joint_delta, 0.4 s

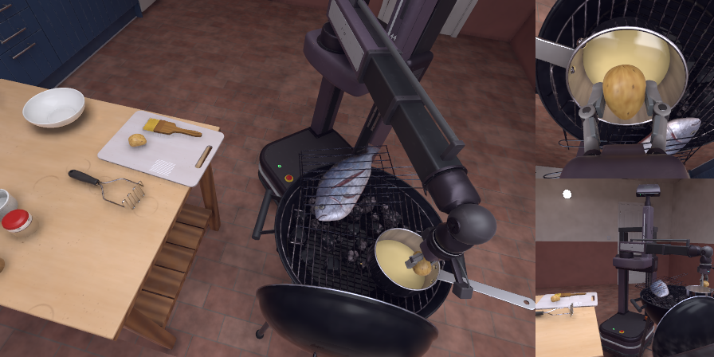R joints -66 162 179 0 -89 0, 388 750 209, 0 1 -100, 91 -40 0, 37. Torso joints 594. Camera 848 751 849, -34 -48 -81, -86 51 6

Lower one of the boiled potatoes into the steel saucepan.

R500500500500500500499 T452
